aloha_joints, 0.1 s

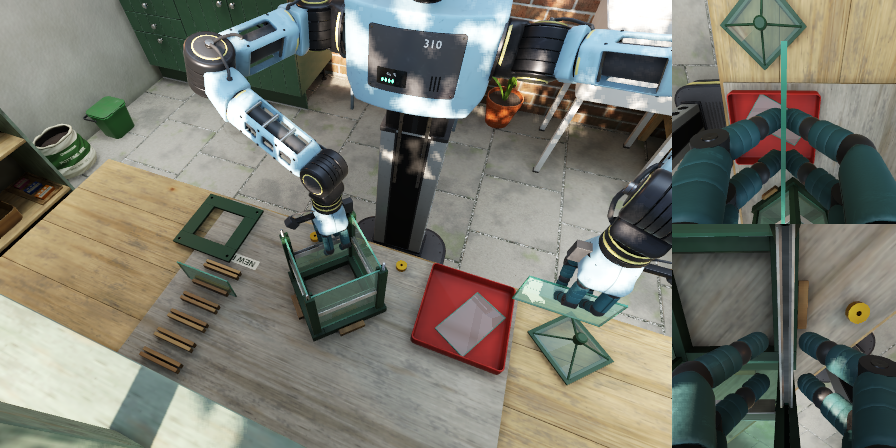R joints 97 30 -113 105 -89 70 31, 428 -79 118, 0 0 -100, -73 -68 0, 21, tips 19 -19 131, 19 19 131, -19 19 131, -19 -20 131. L joints 126 63 -125 94 -75 87 23, 486 364 260, 0 0 -100, 100 -4 0, 0, tips 18 6 131, 19 -6 131, -19 -6 130, -19 6 130. Torso joints 773. Camera 846 125 810, -54 -25 -80, -35 93 -5
[2.193, 1.105, -2.179, 1.643, -1.310, 1.510, 0.408, 0.00, 0.018, 0.006, 0.131, 0.019, -0.006, 0.131, -0.019, -0.006, 0.130, -0.019, 0.006, 0.130, 1.700, 0.515, -1.966, 1.838, -1.547, 1.220, 0.549, 0.19, 0.019, -0.019, 0.131, 0.019, 0.019, 0.131, -0.019, 0.019, 0.131, -0.019, -0.020, 0.131, 0.773]

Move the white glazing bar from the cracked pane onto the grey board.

[2.193, 1.102, -2.178, 1.648, -1.309, 1.509, 0.415, 0.00, 0.018, -0.019, 0.115, 0.019, 0.030, 0.103, -0.019, 0.027, 0.106, -0.019, -0.027, 0.105, 1.700, 0.521, -1.968, 1.842, -1.549, 1.219, 0.547, 0.19, 0.019, -0.019, 0.131, 0.019, 0.018, 0.131, -0.019, 0.019, 0.131, -0.019, -0.020, 0.131, 0.773]
